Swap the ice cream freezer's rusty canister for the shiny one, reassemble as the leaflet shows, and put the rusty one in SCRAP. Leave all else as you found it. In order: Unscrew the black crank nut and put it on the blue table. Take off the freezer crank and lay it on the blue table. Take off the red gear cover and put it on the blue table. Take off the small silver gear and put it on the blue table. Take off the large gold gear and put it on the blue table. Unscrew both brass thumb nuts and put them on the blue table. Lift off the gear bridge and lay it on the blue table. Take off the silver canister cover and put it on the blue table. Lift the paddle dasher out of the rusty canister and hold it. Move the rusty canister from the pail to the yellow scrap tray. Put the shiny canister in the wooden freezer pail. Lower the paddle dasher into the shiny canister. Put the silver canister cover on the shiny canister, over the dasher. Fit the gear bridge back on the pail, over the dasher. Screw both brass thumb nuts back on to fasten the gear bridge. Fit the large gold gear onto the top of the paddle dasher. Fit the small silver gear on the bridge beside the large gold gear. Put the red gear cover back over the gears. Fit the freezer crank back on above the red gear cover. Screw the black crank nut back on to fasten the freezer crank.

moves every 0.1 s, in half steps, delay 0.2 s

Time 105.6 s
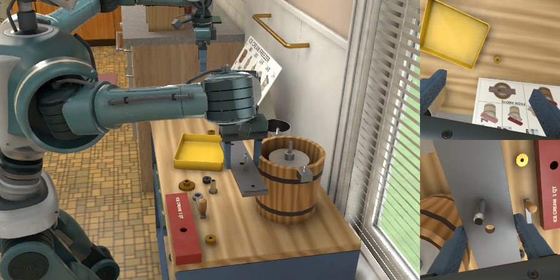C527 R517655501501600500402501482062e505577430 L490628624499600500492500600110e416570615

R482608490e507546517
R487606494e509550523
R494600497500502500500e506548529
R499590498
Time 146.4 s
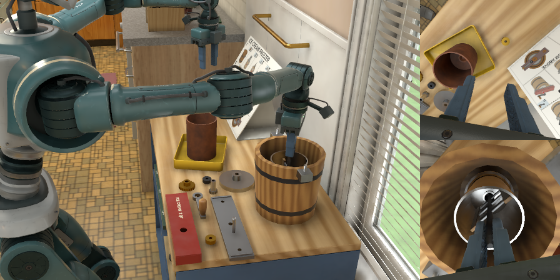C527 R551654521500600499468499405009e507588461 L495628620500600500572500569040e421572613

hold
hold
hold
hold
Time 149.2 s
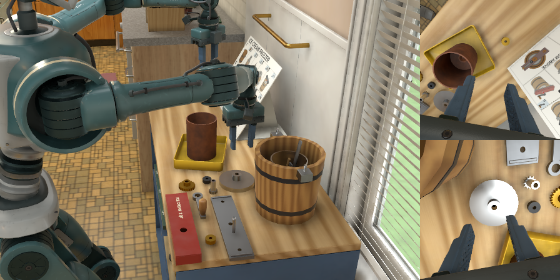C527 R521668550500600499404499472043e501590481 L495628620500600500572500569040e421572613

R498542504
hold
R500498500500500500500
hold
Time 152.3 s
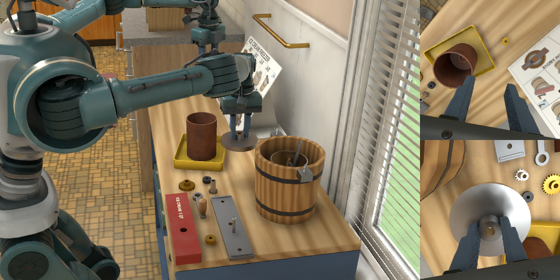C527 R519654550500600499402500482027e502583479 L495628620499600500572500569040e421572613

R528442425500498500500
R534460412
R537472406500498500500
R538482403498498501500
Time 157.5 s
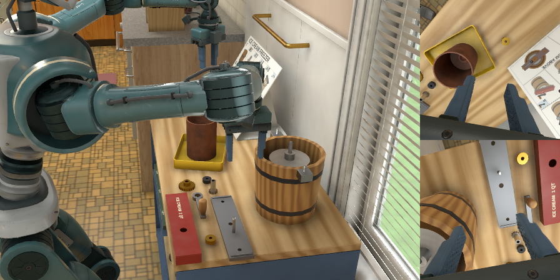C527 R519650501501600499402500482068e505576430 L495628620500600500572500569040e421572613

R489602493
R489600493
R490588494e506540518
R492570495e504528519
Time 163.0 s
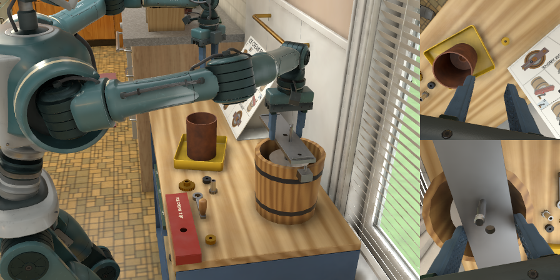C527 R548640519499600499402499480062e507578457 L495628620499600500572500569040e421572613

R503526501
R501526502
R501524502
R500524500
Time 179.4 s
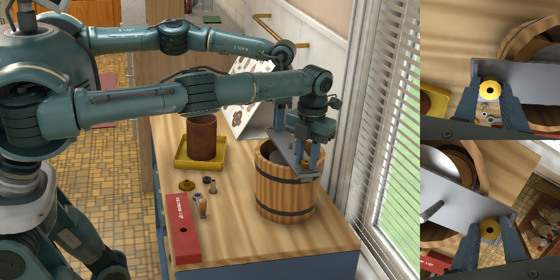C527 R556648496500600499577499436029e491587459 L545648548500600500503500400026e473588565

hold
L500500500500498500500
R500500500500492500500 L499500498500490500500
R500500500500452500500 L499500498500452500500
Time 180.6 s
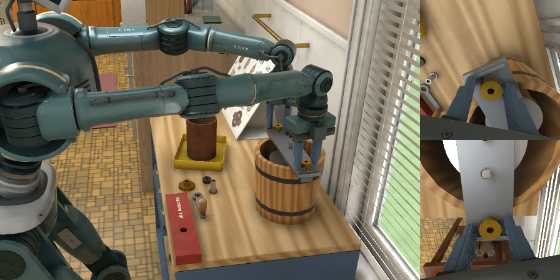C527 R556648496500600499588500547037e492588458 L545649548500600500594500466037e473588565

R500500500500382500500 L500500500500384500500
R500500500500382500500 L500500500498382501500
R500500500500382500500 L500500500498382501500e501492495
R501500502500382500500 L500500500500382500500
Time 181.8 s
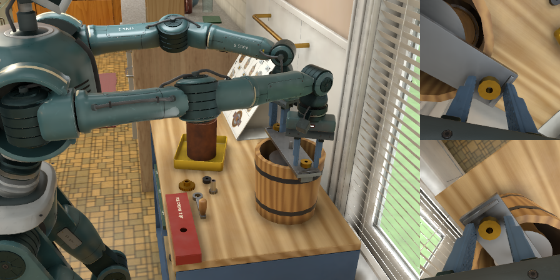C527 R556648496500600499400500508037e491590459 L545648548500600500439500579037e473586564

R500500500500388500463 L500500500498390501463
R500500500500430500500 L499500498500430500500
R500500500500474500500 L500500500500472500500
hold
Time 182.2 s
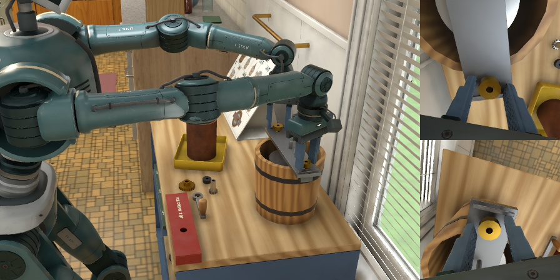C527 R556648496500600499427499431036e492590458 L545648548499600500400499508035e473585564

R498500501500508500500 L498500501500508500500
R498500501501548502500 L498500501500548500500
R498500501501592502500e499492503 L498500501500592500500e499504503
R499500498500614500500 L498500501500614500500
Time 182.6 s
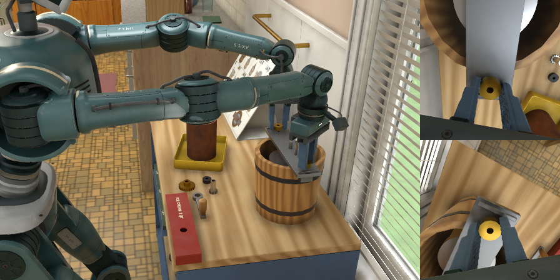C527 R557648496500600499435500424026e492590458 L545648548500600500400500497026e473585564

R500500500500616500500 L497500499500618500500
R500500500500618500500 L497500499502620499500
R500500500500618500500 L497500499502620499500
R500500500500618500500 L497500499500620500500
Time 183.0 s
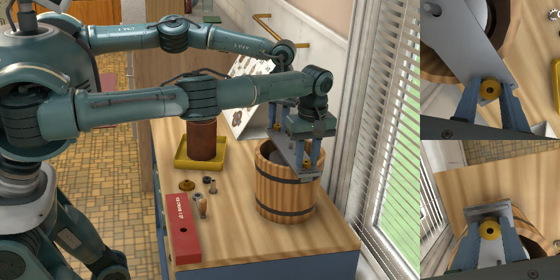C527 R556648496500600499401500488026e492589458 L545648548499600500424500565026e473586564

R500500500500618500500 L498500501501620502500
R500502500500618500500 L498500501501620502500
R500502500500620500500 L498502501500620500500
R500502500500618500500 L498502501500618500500e498496501
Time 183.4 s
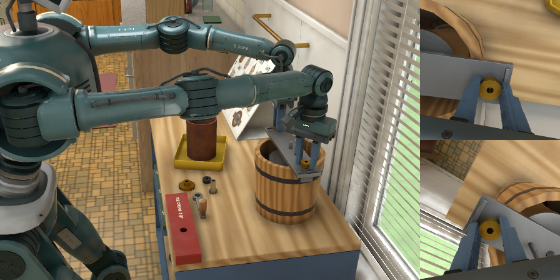C527 R556648496500600499426500567026e492588458 L546648548500600500499500600026e473587564

R500502500500618500500 L498502501500618500500
R500502500500618500500 L498502501502618499500
R500502500500618500500 L498502501502620499500
R502502499500618500500 L498502501502620499500
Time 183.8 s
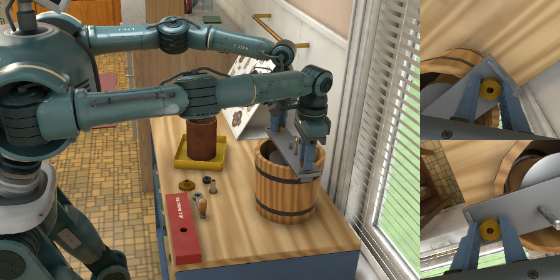C527 R556648496500600499502501600026e491588459 L545649548500600499575501566026e473587564

R502502499500618500500 L498502501502620499500
R501502497500618500500 L498502501500620500500
R499502498500618500500 L498502501500618500500
R499502498500620500500 L498502501500618500500
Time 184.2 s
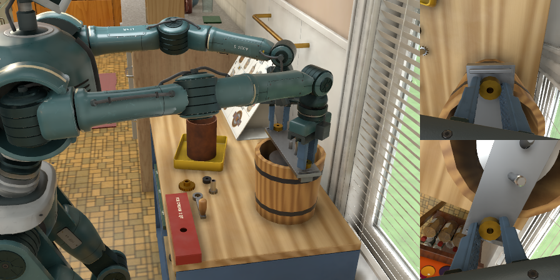C527 R556648496500600499577501564026e491588459 L545649548500600500599500486026e473587565

R499502498500618500500 L498502501502618499500
R499502498500618500500 L498502501502620499500
R499502498500612500500 L498502501500612500500
R499502498500572500500 L498502501500570500500
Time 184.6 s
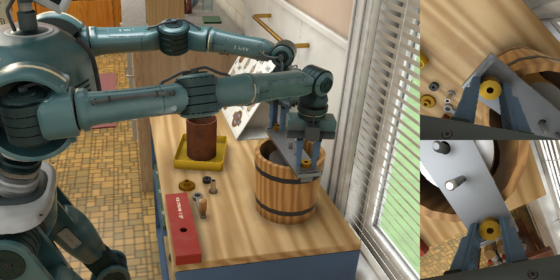C527 R556648496500600499599500484026e491588459 L545649548499600500555500416026e473588565

L498502501500528500500
hold
hold
R499502498500500500511 L498502501500498500511
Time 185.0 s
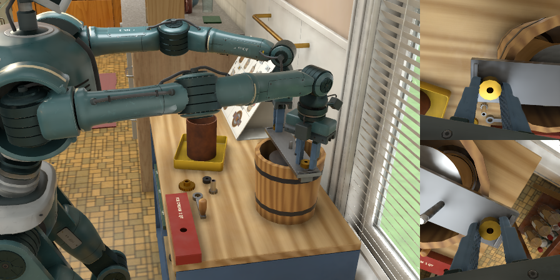C527 R557648496500600500577500436026e491588459 L545649548500600500504500400026e473588565

hold
hold
hold
R500498500500492500500 L502498499500492500500
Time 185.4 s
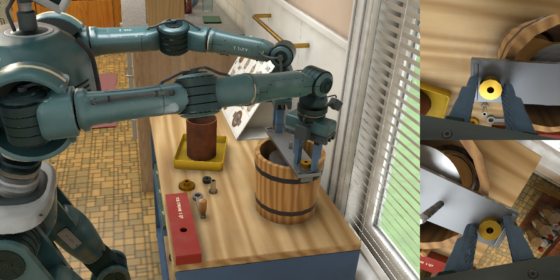C527 R556648496500600499577500436037e491588458 L545649548500600500504500400037e473589566

R500498500500452500500 L502498499500452500500
R500500500500408500500 L500500500500410500500
R500502500500386500500 L500500500500386500500
R500500500500384500500 L500500500498382501500
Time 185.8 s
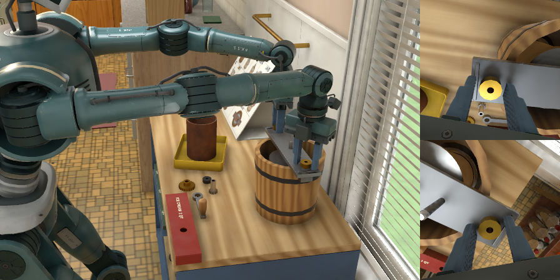C527 R556648496500600500584500446037e492588458 L545649548500600500517500402037e473589565

R500500500500382500500 L500500500498382501500
R500500500500382500500 L501500502500382500500
R500500500500380500500 L500500500500382500500
R500500500499382498500 L500498500500382500500e501490497
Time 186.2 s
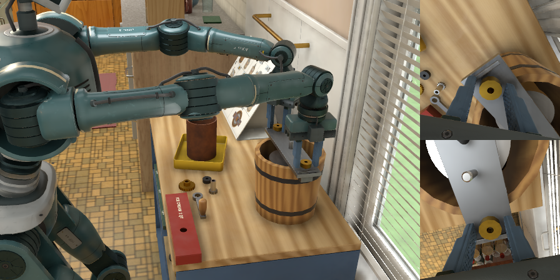C527 R556648496500600500596500527037e492588458 L545649548499600500585500447037e473588565

R501500502499382498500 L500500500498382501500
R501498502500382500500 L502498499500382500500
R498500501500382500500 L500500500500382500500
R500500500500382500500 L500500500500382500500
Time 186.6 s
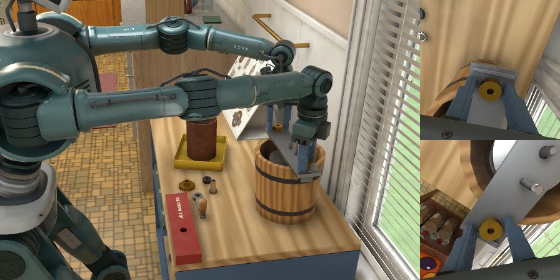C527 R556648495500600499543501590037e492589458 L545649548500600500596500529037e473587565

R502500499500382500500 L500500500498382501500
R501500502500382500500 L500500500498382501500
R500500500500382500500 L500500500500382500500
R499500498500380500500 L499500498500382500500
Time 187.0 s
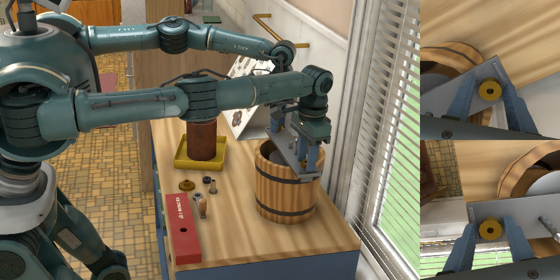C527 R556648496500600499460501591037e491589459 L545649548500600500541500591037e473587565

R500502500500382500500 L500500500500382500500
R500500500500382500500 L501500502501382502500
R500500500500382500500e499496503 L500500500498380501500
R502500499500382500500 L499500498498382501500
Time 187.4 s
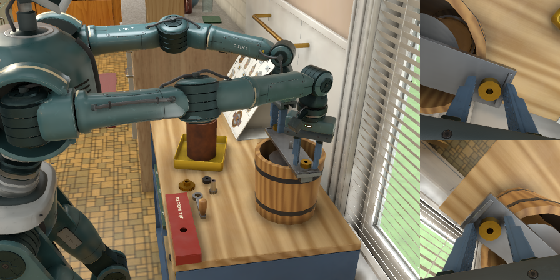C527 R556648496500600499404500529037e492590458 L545649548500600500458500591037e473586565

R501500502500382500500 L500500500500382500500
R498500501500388500463 L500500500501390502463
R499500498500428500500 L499500498500428500500e504492495
hold
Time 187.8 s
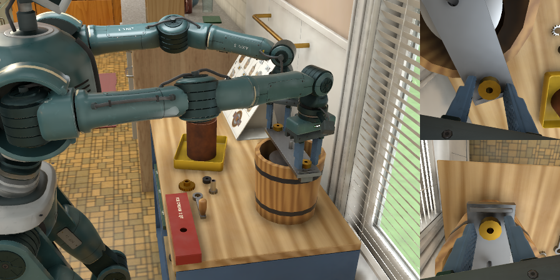C527 R557648496500600499415500447037e491589459 L545649548500600500404500527037e473586564

L498500501500496500500
R500500500500508500500 L498500501500508500500
R500500500500548500500 L498500501500548500500
R500500500500592500500 L498500501500592500500
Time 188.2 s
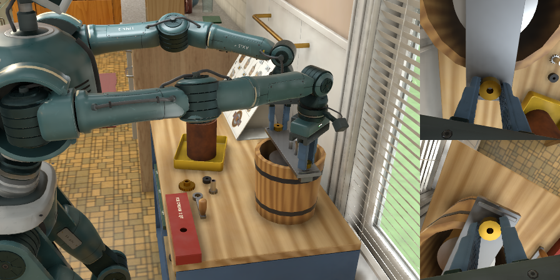C527 R557648496500600500436500423026e492589458 L545649548500600500400500496026e473585564

R500500500500614500500 L498500501500616500500
R500500500500616500500 L498500501500620500500
R500500500500618500500 L498500501500620500500
R500500500500620500500 L498500501500620500500
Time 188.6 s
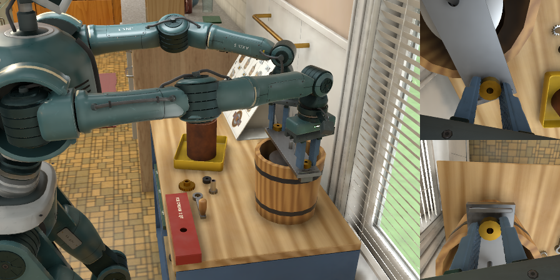C527 R556648496500600499405500467026e492589458 L545649548500600500412500547026e473585564

R500500500500618500500 L498500501500620500500
R500500500500618500500 L498500501500620500500
R500500500500618500500 L498500501500620500500
R500500500500618500500 L498500501500620500500
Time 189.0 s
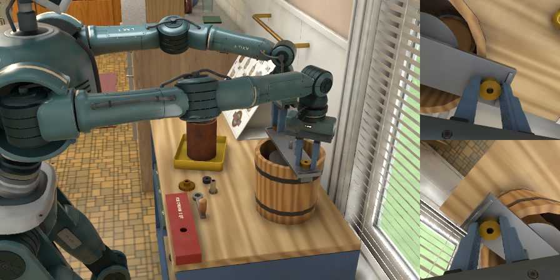C527 R556648496500600499413500550026e492589458 L545649548499600500478500597026e473587564

R500500500500618500500 L498500501499622498500
R500500500500618500500 L498500501499620498500
R500500500500620500500 L498500501500620500500
R500500500500618500500 L498500501502620499500
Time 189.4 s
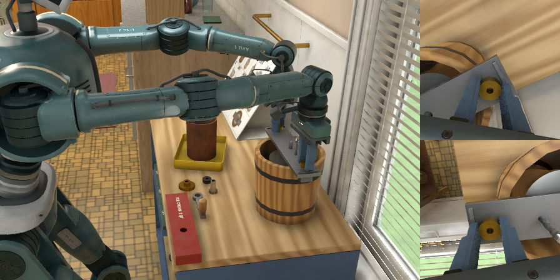C527 R556648496500600499480501598026e491589459 L545649548499600500559501581026e473587564

R500500500500618500500e498492501 L498500501502620499500e498500504
R500500500500618500500 L498500501502620499500
R500500500500618500500 L498500501500620500500
R500500500500618500500 L498502501500620500500
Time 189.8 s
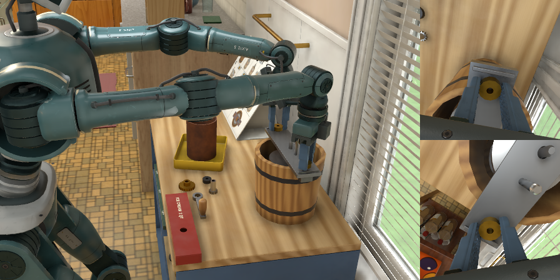C527 R556648496500600499562501579026e491589459 L545649548500600500600500508026e473588565

R500500500500620500500 L498502501500620500500
R500500500500620500500 L498502501500620500500
R500500500500618500500 L498502501500620500500
R500500500500610500500 L498502501500612500500
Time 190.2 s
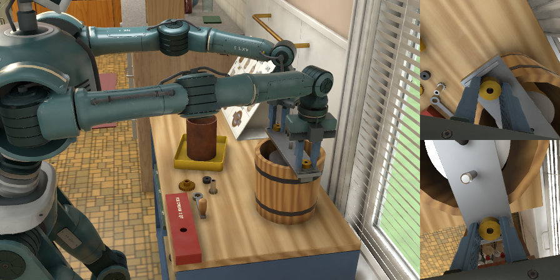C527 R556648496500600499600500505026e491588460 L545649548499600500571500430026e473589565

R500500500500570500500 L498502501500572500500
R500500500500526500500 L498500501500528500500
hold
hold
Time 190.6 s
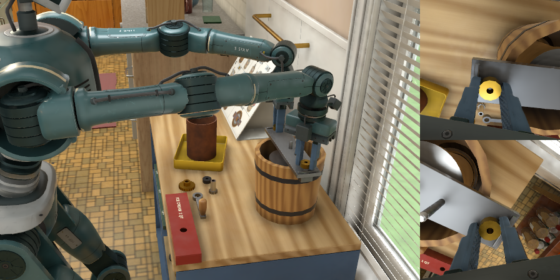C527 R556648496500600500578500437026e491588460 L545649548499600500507500400026e473589564

R500500500500500500511 L498500501500500500511
hold
L500500500
hold
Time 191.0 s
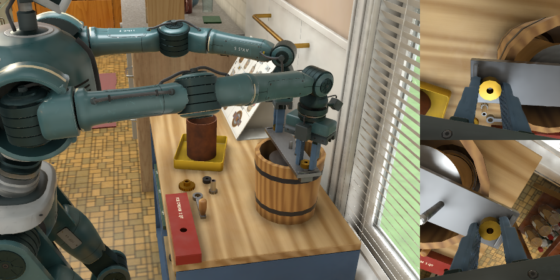C527 R557648496500600500577500436028e491588459 L545649548499600500504500400031e473589565

R500500500500492500500 L500502500500492500500
R500500500500452500500 L500502500500452500500
R500500500500410500500 L500500500500410500500
R500500500500388500500 L500500500500388500500
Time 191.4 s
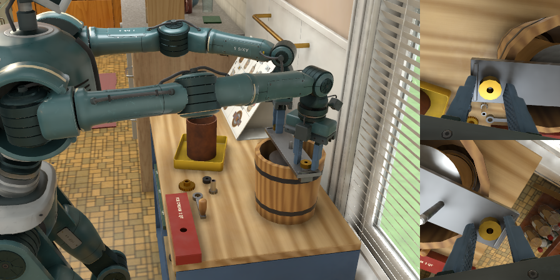C527 R557648496500600500578500437037e491588460 L545649548499600500506500400037e473589565

R499500498500382500500 L500500500500382500500e499488498
R499500498500382500500 L500500500500382500500
R500500500500382500500 L500498500500382500500
R500500500500382500500 L500500500498382501500
